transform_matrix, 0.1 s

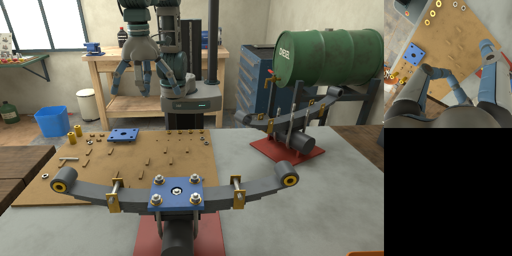R 520 -98 254, 0 0 -100, 100 -8 0, 0, tips 0 -9 154, 98 0 155, 0 9 154, -98 0 155. Base. Camera 1216 36 487, -89 1 -46, 2 100 -2
matrix: 0.082 0.997 0.002 0.520 0.997 -0.082 -0.001 -0.098 -0.001 0.002 -1.000 0.254; gripper: 0.000; thumb: 0.000 -0.009 0.154; index: 0.098 0.000 0.155; middle: 0.000 0.009 0.154; ring: -0.098 0.000 0.155
base: 0.000 0.000 0.000

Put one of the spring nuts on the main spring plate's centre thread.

matrix: 0.069 0.998 0.002 0.520 0.998 -0.069 -0.001 -0.096 -0.001 0.002 -1.000 0.254; thumb: 0.000 0.015 0.135; middle: 0.000 -0.028 0.119
